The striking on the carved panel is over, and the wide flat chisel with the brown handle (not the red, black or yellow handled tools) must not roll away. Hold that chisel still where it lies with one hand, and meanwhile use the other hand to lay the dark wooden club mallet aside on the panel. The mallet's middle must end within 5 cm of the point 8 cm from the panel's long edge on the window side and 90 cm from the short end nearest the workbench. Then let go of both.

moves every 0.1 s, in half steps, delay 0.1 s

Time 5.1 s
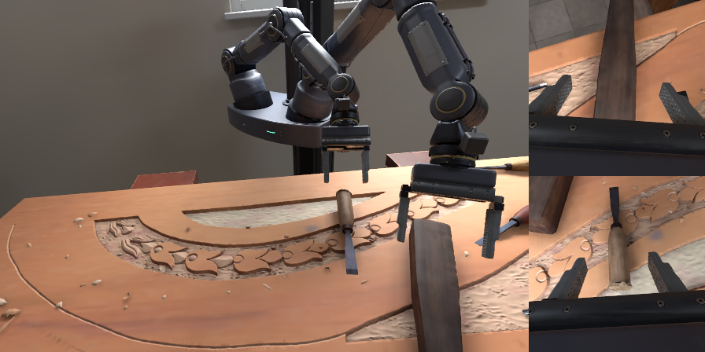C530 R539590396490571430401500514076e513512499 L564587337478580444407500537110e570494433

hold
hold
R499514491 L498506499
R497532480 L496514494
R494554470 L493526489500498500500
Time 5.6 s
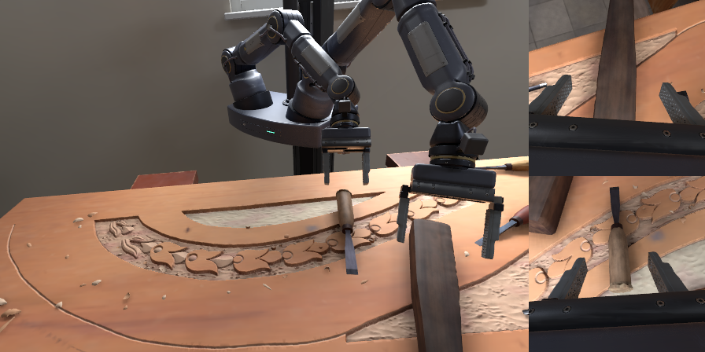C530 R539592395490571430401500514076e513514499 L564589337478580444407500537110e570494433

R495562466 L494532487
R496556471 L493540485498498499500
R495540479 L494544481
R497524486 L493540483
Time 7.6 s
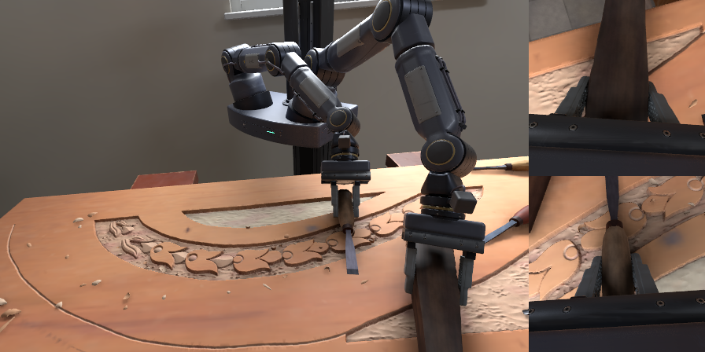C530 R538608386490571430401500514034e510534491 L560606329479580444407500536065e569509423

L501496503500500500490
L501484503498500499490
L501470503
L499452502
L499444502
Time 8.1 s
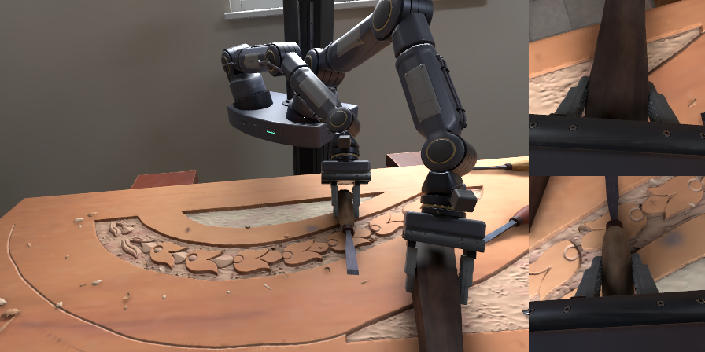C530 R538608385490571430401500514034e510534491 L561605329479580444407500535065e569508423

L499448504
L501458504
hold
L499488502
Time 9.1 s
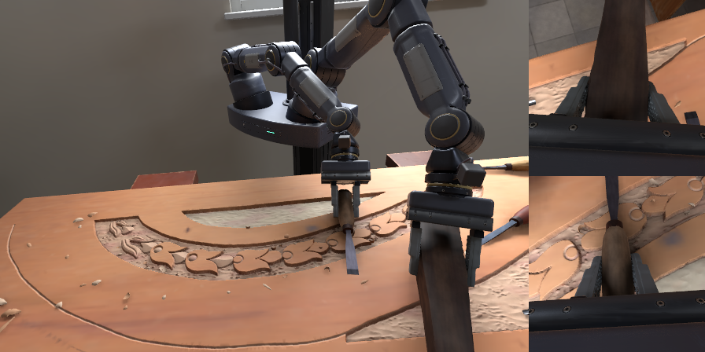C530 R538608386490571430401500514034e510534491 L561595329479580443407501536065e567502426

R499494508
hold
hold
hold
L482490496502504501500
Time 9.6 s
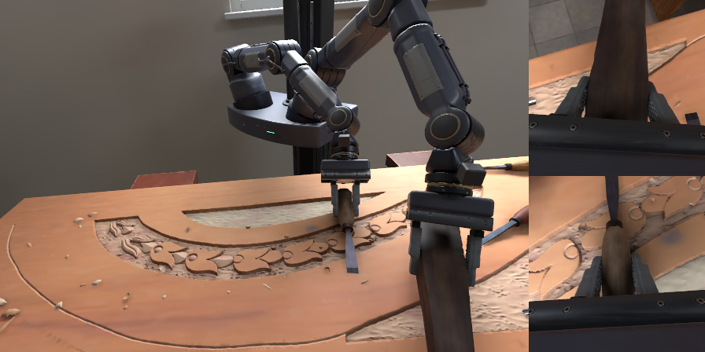C530 R538607386490571430401500514034e510533491 L561595329479580443407501536065e567502426

L464488489502508501500
L438484482500514500500
L423482478498518499500
L403480480498522499500
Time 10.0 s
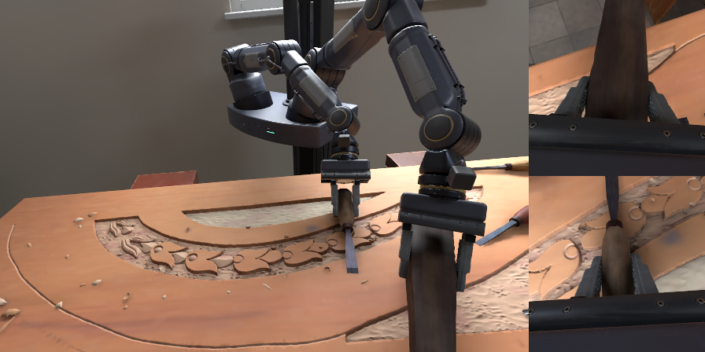C530 R538607386490571430401500514034e510533491 L554594326476580445409500541065e563503424

L393480485500526500500
L387480495499530502500
L385480505499532502500
L389482519498534499500e476512489
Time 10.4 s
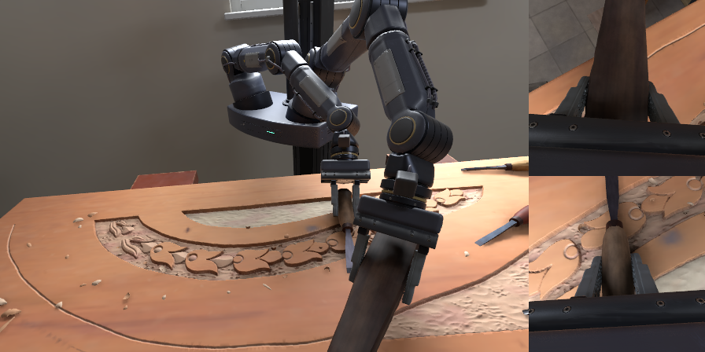C530 R538607386490571430401500514034e510533491 L531592322465580451418500558065e555506420

L387482529498536499500
L394484540500536500500
L397484550500536500500
L402486560500538500500
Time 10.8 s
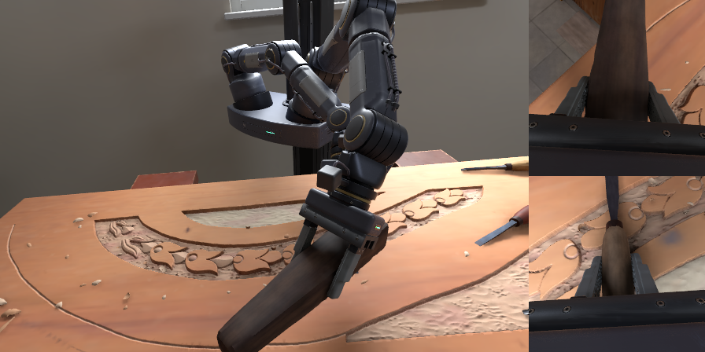C530 R538607386490571430401500514034e510533491 L508590327454580461436500577065e550507419

L409486569499538502500
L421488578500538500500
L428490587500538500500
L439490593500538500500
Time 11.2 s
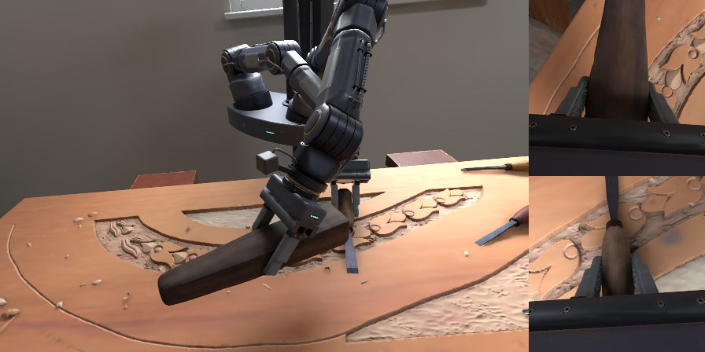C530 R538607386490571430401500514034e510533491 L488588341445580475460500592065e546504421

L447494600500538500500
L455494607500538500500
L467496609500536500500
L476496615502538501500e519482513
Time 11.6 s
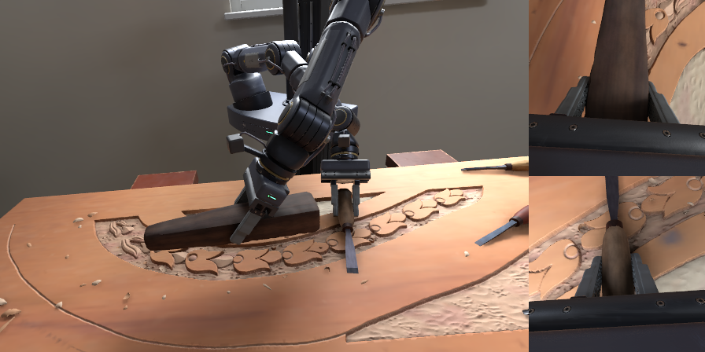C530 R538607386490571430401500514034e510533491 L477588361440579491487501599065e546499424

L486500614502536501500e521484512
L498504616500536500500e521482514
L505504621500534500500e520482516
L515508616501532498500
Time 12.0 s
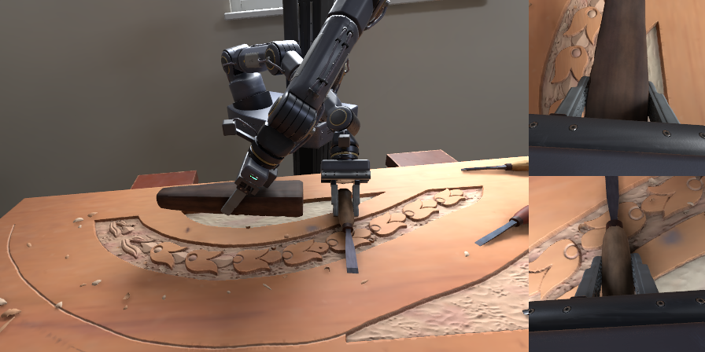C530 R538607386490571430401500514034e510533491 L473589385439579508514501599065e550495427

L522512614501532498500
L532520612500530500500
L537528605500526500500
L535534581500520500500
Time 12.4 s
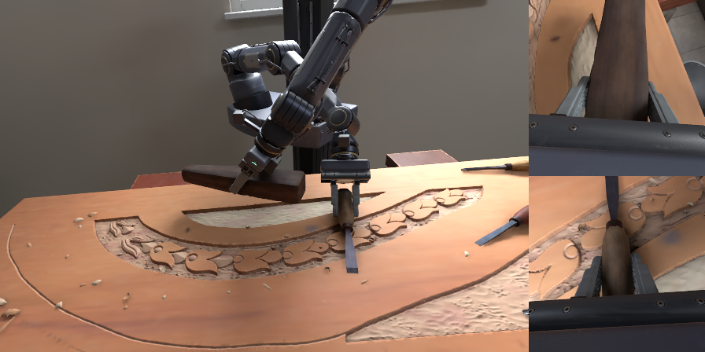C530 R538607386490571430401500514034e510533491 L477593409443579522537501593065e555491430

L530538558501516498500
L519538535
L509534516
L504522506500500500500
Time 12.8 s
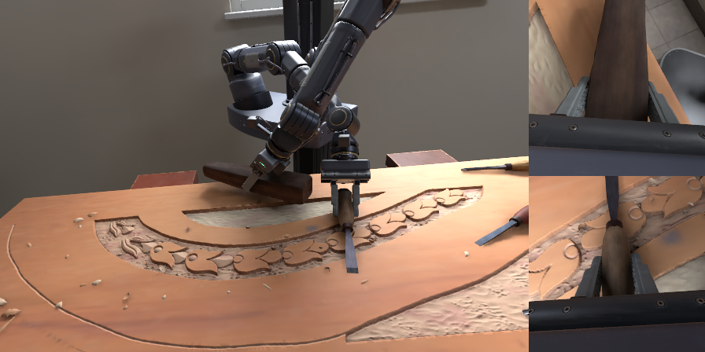C530 R538607386490571430401500514034e510534491 L483602422446579529547500588065e558494429

L503512503
L501502503
hold
hold
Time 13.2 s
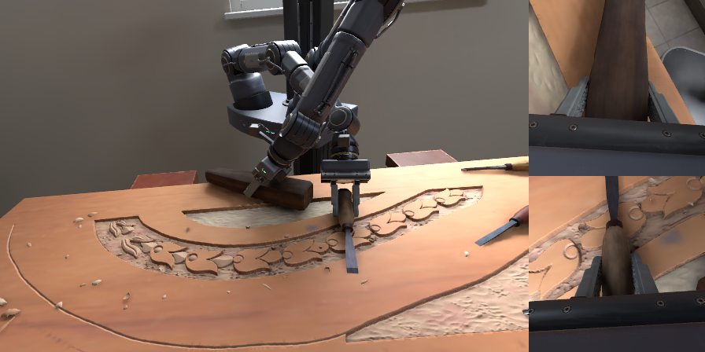C530 R538607386490571430401500514034e510534491 L484606423446579529548500588065e557497427

hold
hold
hold
L499496502
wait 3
L499498502500500500534
hold
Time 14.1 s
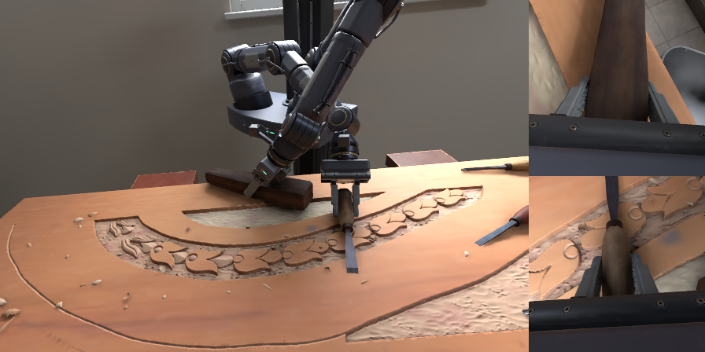C530 R538607386490571430401500514034e510534491 L483606422447580529547500588065e557497427

hold
hold
L501500503
hold
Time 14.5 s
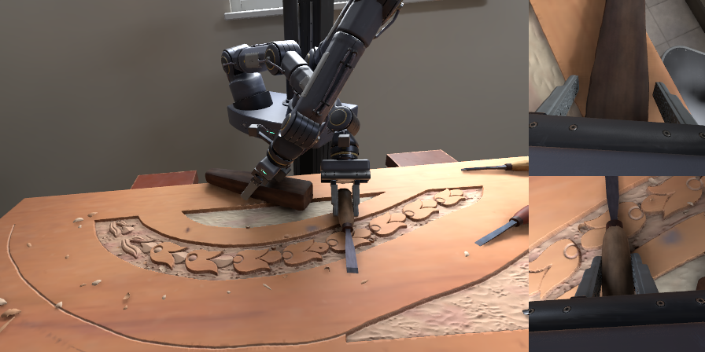C530 R538607386490571430401500514034e510534491 L483606422446579529547500588099e557497427

R499496502499500502540 L501488503
R499496502499500502540 L504468501e512484515
R501496504498500499540 L506444500
R501496504498500499540 L506426500
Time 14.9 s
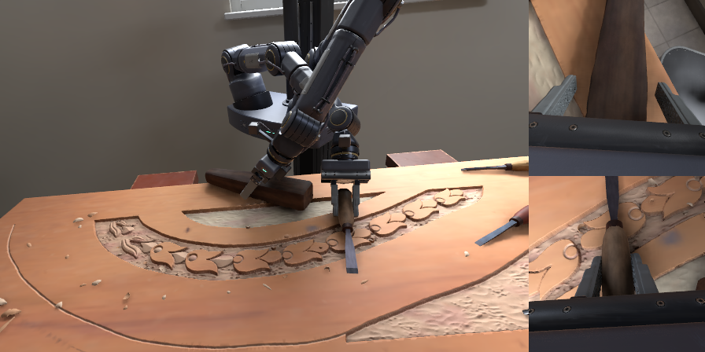C530 R538607386490571430401499514034e510534491 L484604422446579529547500588099e558495428

R499496504500500500537 L501408503
R499500502500500500500 L499396504
R501490504 L496404505
R501472509 L494428506
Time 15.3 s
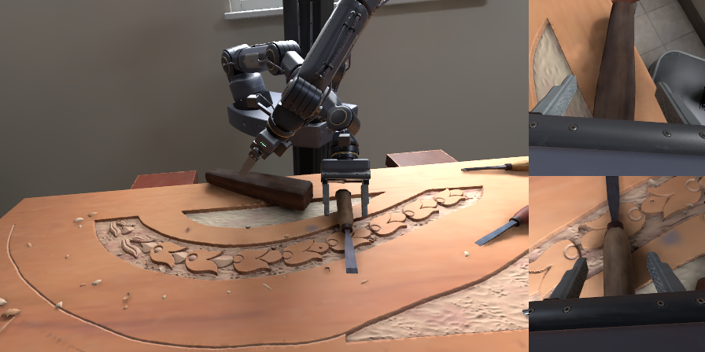C530 R538607386490571430401500514074e510534491 L484585422447580528547500588099e560483439

R500450511 L494456504
R501434509
R500420506 L499494502
R500408500
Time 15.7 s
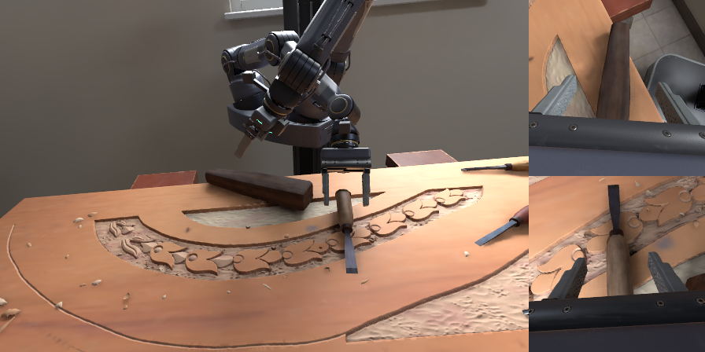C530 R538598387490571430401500514076e510526492 L483575423447580529547500588099e560478446

R499416497
R499434497
R498460499
R500482500
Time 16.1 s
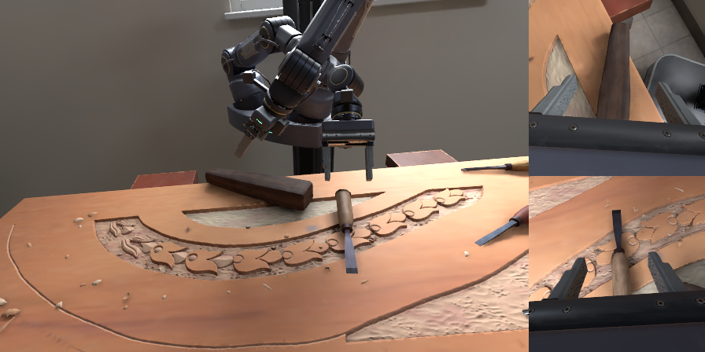C530 R538582387490571430401500514076e507517493 L483575422447580529547500588099e560478446

hold
hold
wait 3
R499498502
hold
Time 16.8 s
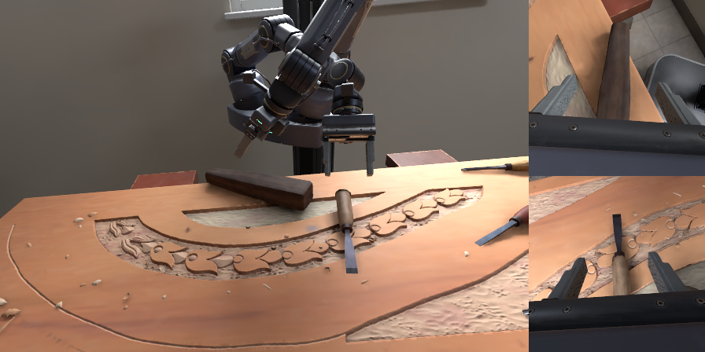C530 R538580386490571430401500514076e507517493 L483575422447580529547500588099e560478446

hold
hold
hold
hold
